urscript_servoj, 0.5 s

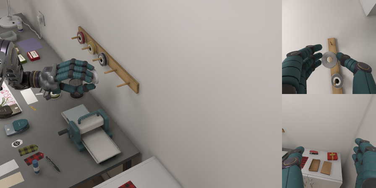R joints 30 35 32 142 -46 -44 64, 624 81 576, 60 77 -22, 80 -60 7, 202, tips 0 -119 232, 37 116 235, 0 116 235, -37 116 235. L joints 103 62 -3 66 92 102 -156, 170 976 400, 99 13 7, 4 17 -98, 55, tips 0 44 231, 37 -39 234, 0 -39 234, -37 -46 235. Torso joints 290. Camera 632 -354 1539, -11 74 -66, 98 19 4
servoj([0.5210, 0.6090, 0.5594, 2.4713, -0.8062, -0.7596, 1.1197]) # right
rq_move(0) # right
set_thumb([0.000, -0.119, 0.232]) # right
set_index([0.037, 0.116, 0.235]) # right
set_middle([0.000, 0.116, 0.235]) # right
set_ring([-0.037, 0.116, 0.235]) # right
servoj([1.7934, 1.0786, -0.0588, 1.1439, 1.6108, 1.7850, -2.7310]) # left
rq_move(185) # left
set_thumb([0.000, 0.044, 0.231]) # left
set_index([0.037, -0.039, 0.234]) # left
set_middle([0.000, -0.039, 0.234]) # left
set_ring([-0.037, -0.046, 0.235]) # left
set_torso([0.290])

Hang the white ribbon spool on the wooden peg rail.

servoj([1.7712, 1.1196, -0.0422, 1.0422, 1.6298, 1.7478, -2.6700]) # left
rq_move(190) # left
set_thumb([0.000, 0.040, 0.230]) # left
set_ring([-0.037, -0.041, 0.234]) # left
